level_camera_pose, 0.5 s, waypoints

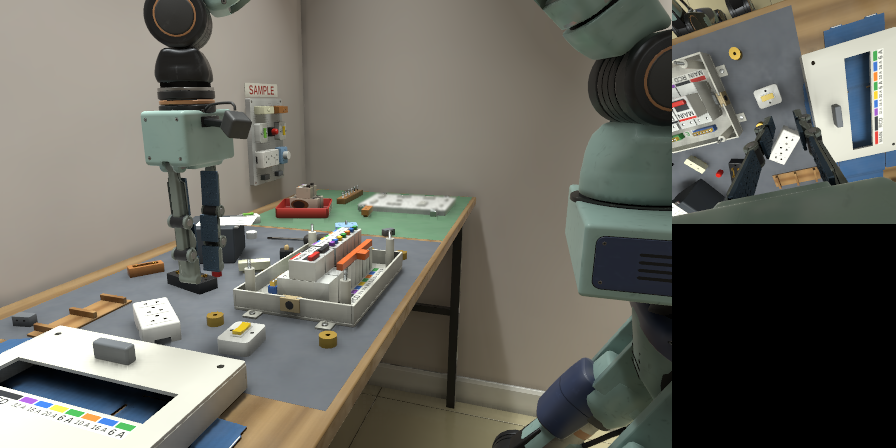R -171 187 597, 1 100 0, -37 0 -93, 35. Base. Camera 1093, 0 23 97, 100 2 0
R457547399501600500463500407035 B500500500

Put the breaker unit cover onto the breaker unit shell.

R437551378500600500463500407035
